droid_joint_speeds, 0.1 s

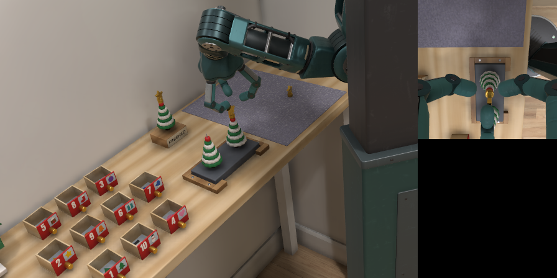R joints -84 1 118 -49 -104 -129, 213 268 986, 15 -13 -98, -97 -19 -13, 31, tips 0 -24 137, 21 12 137, -20 12 136. Torso joints 813. Base. Camera -827 353 1592, 83 -1 -55, -13 -98 -17

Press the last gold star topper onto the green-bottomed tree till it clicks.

[0.75, -0.34, 0.20, 0.36, 0.58, -0.40, 0.79, 0.000, 0.000, 0.000, 0.000, 0.000, 0.000, 0.000, 0.000, 0.000, 0.000, 0.000, 0.000, 0.00]
